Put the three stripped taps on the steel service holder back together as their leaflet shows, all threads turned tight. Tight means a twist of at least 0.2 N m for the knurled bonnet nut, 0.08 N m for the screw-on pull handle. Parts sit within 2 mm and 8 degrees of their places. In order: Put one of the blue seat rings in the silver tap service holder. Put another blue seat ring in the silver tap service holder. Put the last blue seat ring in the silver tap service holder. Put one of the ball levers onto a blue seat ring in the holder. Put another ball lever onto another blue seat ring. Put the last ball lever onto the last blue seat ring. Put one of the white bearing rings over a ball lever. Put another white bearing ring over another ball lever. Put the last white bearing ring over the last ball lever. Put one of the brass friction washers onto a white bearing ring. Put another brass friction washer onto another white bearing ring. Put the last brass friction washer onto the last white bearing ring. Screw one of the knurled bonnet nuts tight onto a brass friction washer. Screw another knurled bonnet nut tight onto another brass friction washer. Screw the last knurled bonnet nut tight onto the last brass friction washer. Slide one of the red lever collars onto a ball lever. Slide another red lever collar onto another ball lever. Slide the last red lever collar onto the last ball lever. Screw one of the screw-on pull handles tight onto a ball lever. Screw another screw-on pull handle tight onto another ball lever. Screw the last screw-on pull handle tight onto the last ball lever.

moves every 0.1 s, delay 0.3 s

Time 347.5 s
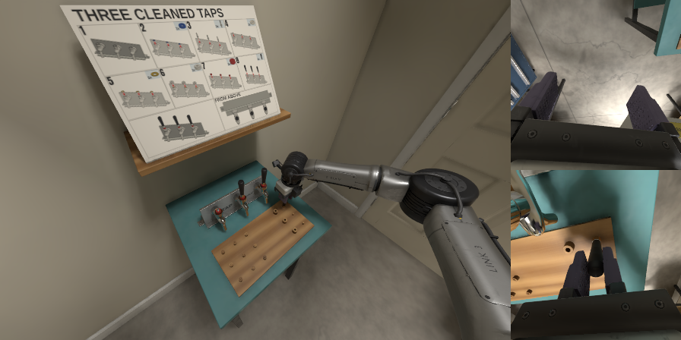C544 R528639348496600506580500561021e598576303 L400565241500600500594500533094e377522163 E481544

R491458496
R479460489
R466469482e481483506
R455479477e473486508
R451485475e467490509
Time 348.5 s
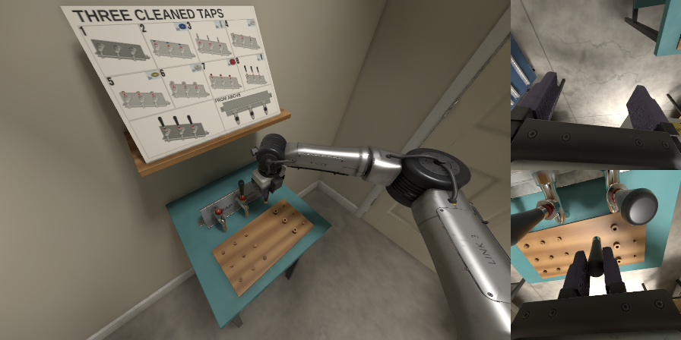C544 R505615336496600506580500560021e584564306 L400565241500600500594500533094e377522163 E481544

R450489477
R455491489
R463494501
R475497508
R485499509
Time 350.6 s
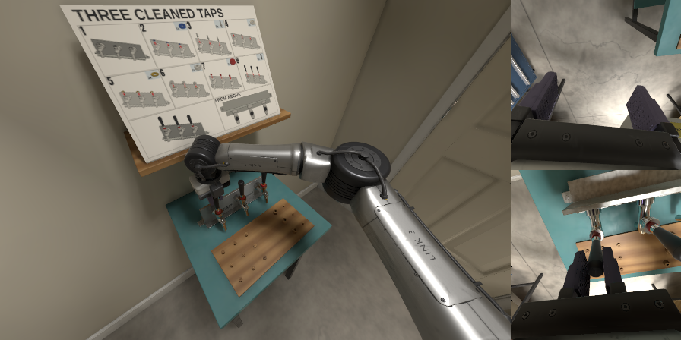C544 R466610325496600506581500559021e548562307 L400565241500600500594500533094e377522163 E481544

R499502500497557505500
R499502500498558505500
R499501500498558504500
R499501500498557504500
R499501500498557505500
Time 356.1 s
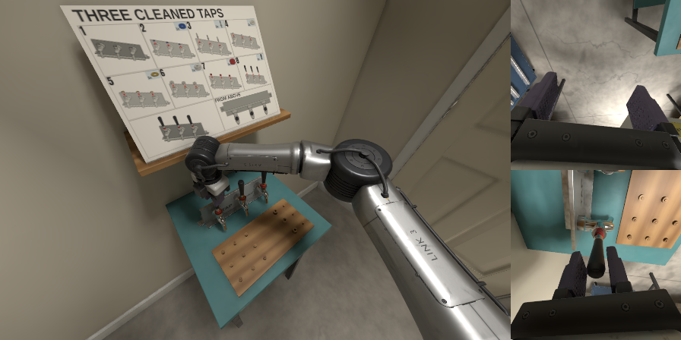C544 R466610325496600505591506459030e548561307 L400565241500600500594500533094e377522163 E481544

R500500500502442497500
R500500500502441497500e500500500
R501500500503441496500
R500500500503445497500
R500501500501465498500
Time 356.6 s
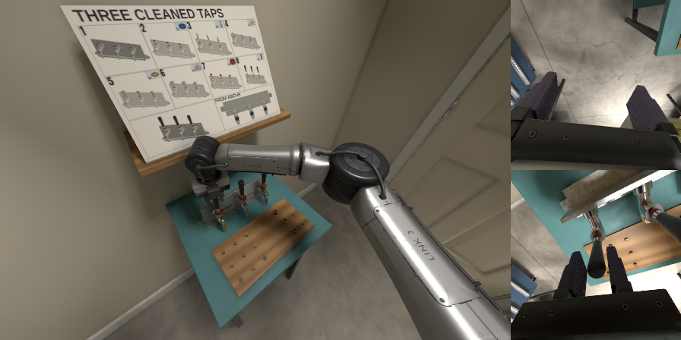C544 R466610326496600505581501558030e548562307 L400565241500600500594500533094e377522163 E481544

R500500500500486499500
hold
hold
R500500500500501500470
hold
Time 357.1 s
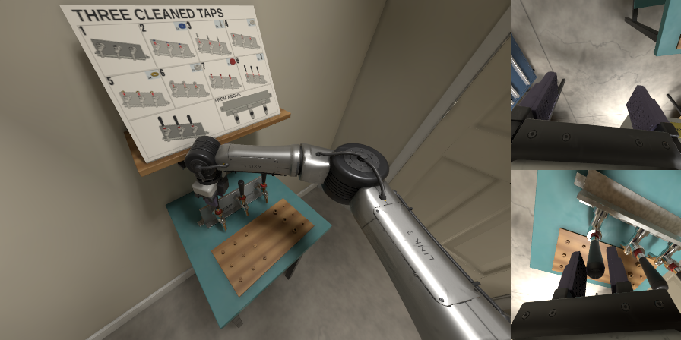C544 R466610325496600505531496595030e548563307 L400565241500600500594500533094e377522163 E481544

hold
hold
hold
hold
R500500500500503500500
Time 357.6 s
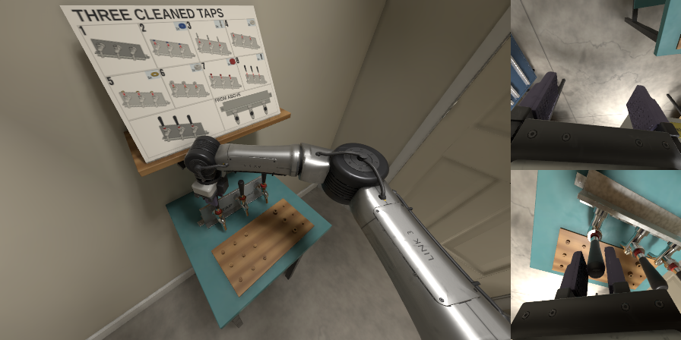C544 R466610325496600505532496595022e548563307 L400565241500600500594500533094e377522163 E481544

R500500500499523501500
R500500500498544502500
R500500500498556503500
R500500500498558504500
R499500500497559505500e501496500
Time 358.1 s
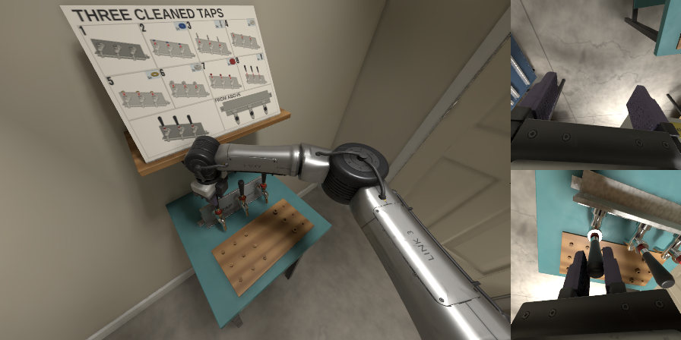C544 R466610326497600505559497581021e548562307 L400565241500600500594500533094e377522163 E481544

R499500500497559505500
R499500500497558504500
R499500500498559504500
R499500500498559504500
R499500500498559505500
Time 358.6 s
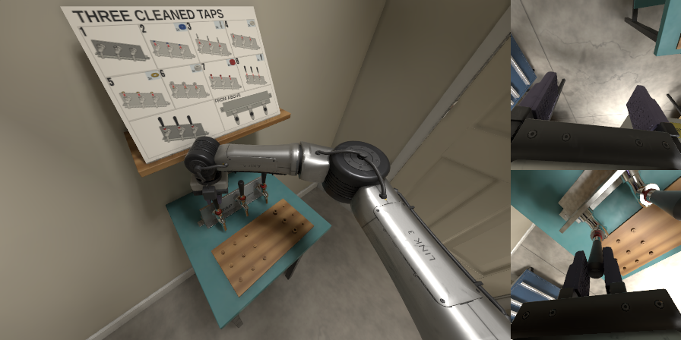C544 R467610331497600505599504489021e548561311 L400565247500600500595500532094e376521169 E481544

R499500500498559505500
R499500500498559504500e501494499
R499500501498558504500
R499500500499558504500
R500500500499559504500
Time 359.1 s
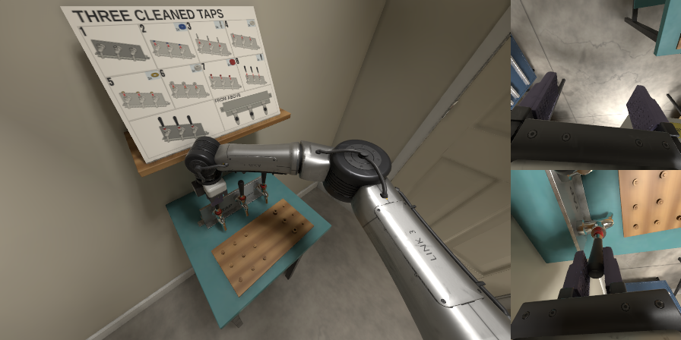C544 R467610331496600505540506409021e548559311 L400565247500600500595500532094e376521169 E481544

R499500500498559504500
R499500500497559504500
R500500500497559504500e499494499
R500500500497558504500
R499500500497558504500
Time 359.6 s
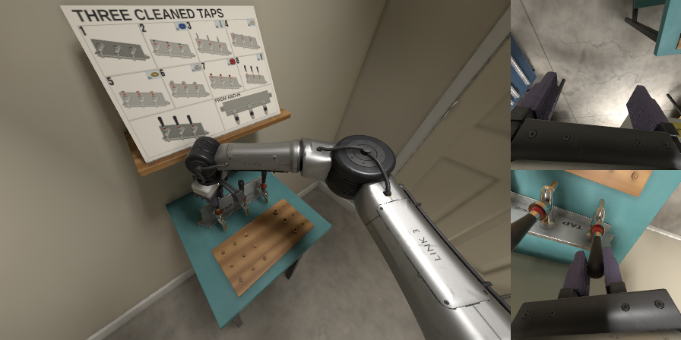C544 R466611326496600506442503419021e548557306 L400565241500600500594500533094e377522163 E481544

R499500500497559504500
R499500500497559504500
R499499500498559504500
R499499500498559504500e499492498
R499499501498558504500
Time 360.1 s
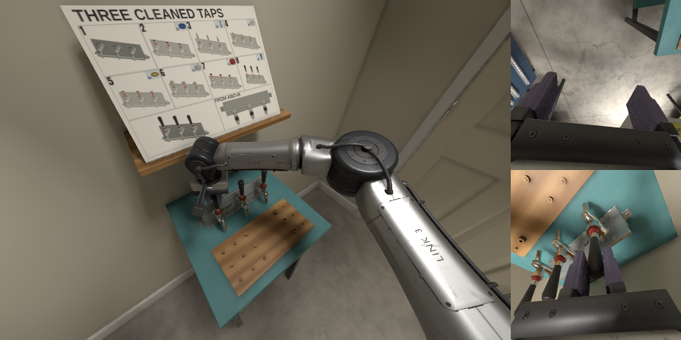C544 R466611326497600505400496509021e547554305 L400565241500600500594500533094e377522163 E481544

R499499501498558504500
R500499501498559504500
R500499501499555504500
R500499501499536503500
hold
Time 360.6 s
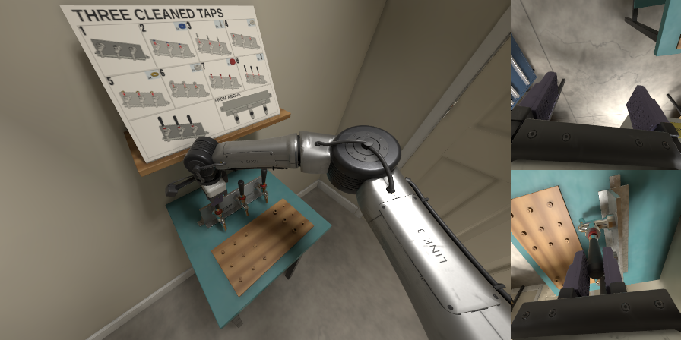C544 R466611326497600505458494590021e546551304 L400565241500600500594500533094e377522163 E481544

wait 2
R500499500
R500499500500500500510
R500499500500500500509
hold
R500500500
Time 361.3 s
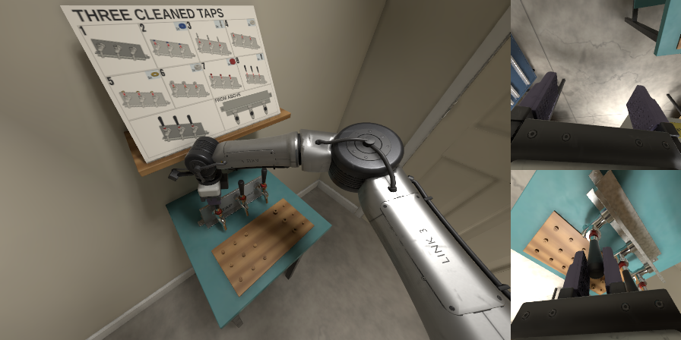C544 R466611326496600505488494599021e546550304 L400565241500600500594500533094e377522163 E481544

R500501500500496500500
R500501500501477499500e500500500
R500500500502456498500
R500500500503444497500
R500500500502441497500
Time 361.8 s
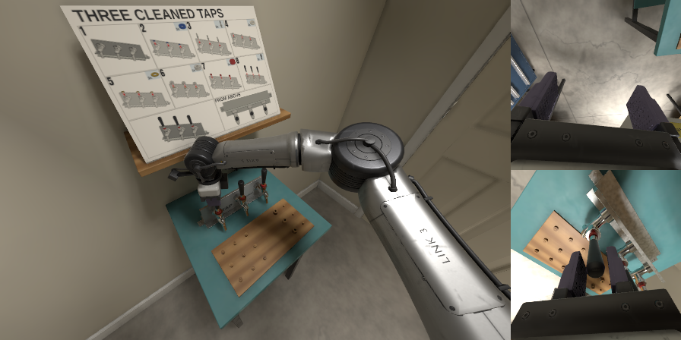C544 R466611326496600505483494598030e546550304 L400565241500600500594500533094e377522163 E481544

R500500500502441497500
R500500500503442497500
R500501500503442497500
R499500500503441497500
R500500500502441496500
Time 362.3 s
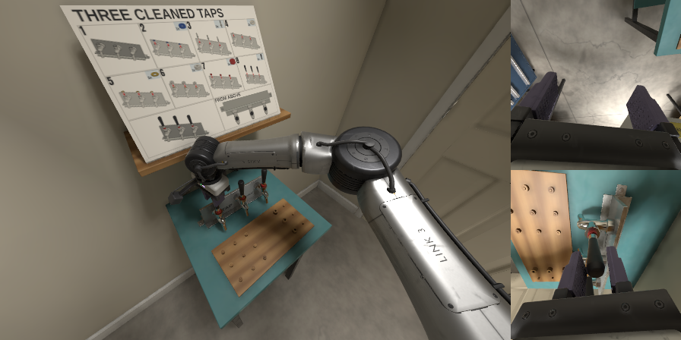C544 R466611326496600505409494540030e547554305 L400565241500600500594500533094e377522163 E481544

R500500500502441496500
R500500500502442497500e500503501
R500500500503442497500
R500500500503442497500
R500500500502441497500
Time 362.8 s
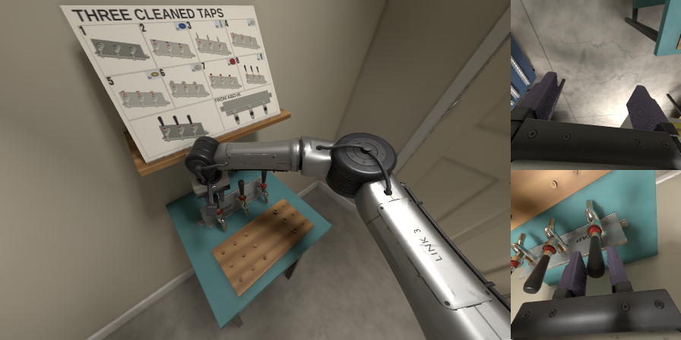C544 R466611326496600505420500441030e548557306 L400565241500600500594500533094e377522163 E481544

R500500500502441497500
R500500500502441497500
R500500500503442497500
R500500500503442497500
R500500500502441496500
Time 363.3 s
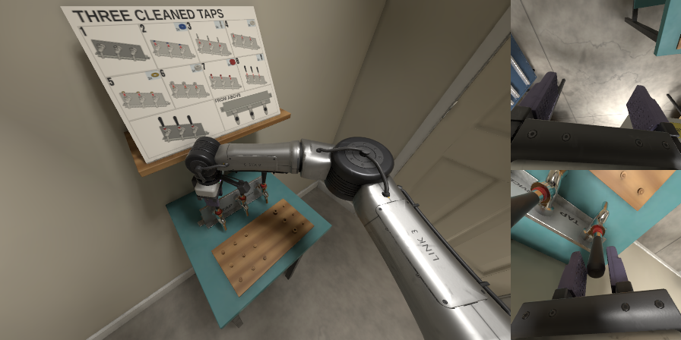C544 R467611331495600505510506401030e549559311 L400565247500600500595500532094e376521169 E481544

R500500500502441496500e498502500
R500500500502441497500
R500500500503441497500
R500500500503441497500
R500500500502442497500
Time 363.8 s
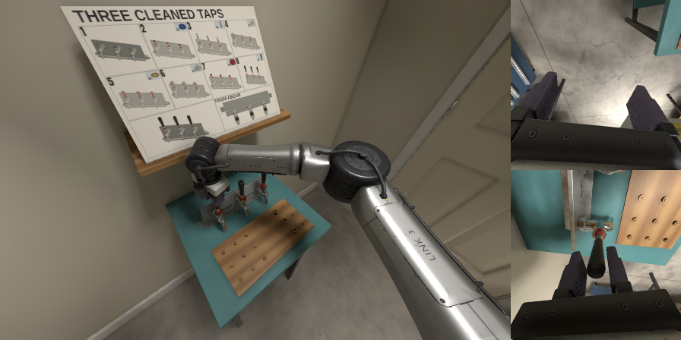C544 R467611331496600505591506458030e549561311 L400565247500600500595500532094e376521169 E481544

R500500500502442496500
R500500500503442496500
R500500500503441497500e500499500
R500500500502445497500
R500500500501464498500
